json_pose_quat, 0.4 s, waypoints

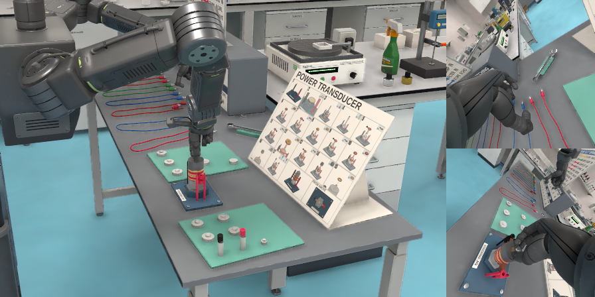R 422 -35 123, 1 2 -100, 25 97 2, 12, tips 13 26 105, 20 51 106, 5 51 106, -8 34 55, -18 33 50. L 523 341 182, 0 0 -100, -93 -36 1, 32, tips 12 -9 91, 13 -70 91, 6 -37 62, -8 -34 55, -18 -33 50. Base. Camera 9 -1325 753, 32 85 -41, 94 -35 2
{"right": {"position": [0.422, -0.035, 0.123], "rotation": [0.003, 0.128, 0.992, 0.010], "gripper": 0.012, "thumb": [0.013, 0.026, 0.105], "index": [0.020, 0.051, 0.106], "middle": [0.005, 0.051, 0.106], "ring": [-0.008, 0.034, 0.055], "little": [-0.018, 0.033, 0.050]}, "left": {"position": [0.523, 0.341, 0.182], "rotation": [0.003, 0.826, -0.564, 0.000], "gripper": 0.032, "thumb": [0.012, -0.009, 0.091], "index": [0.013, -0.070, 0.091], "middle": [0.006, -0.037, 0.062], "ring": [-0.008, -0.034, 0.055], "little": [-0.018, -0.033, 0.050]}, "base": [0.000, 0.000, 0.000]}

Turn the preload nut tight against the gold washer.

{"right": {"position": [0.419, -0.033, 0.122], "rotation": [-0.002, 0.149, 0.989, 0.010], "gripper": 0.000, "thumb": [0.014, 0.037, 0.102], "index": [0.019, 0.046, 0.104], "middle": [0.005, 0.046, 0.104], "ring": [-0.008, 0.034, 0.052], "little": [-0.018, 0.033, 0.048]}}
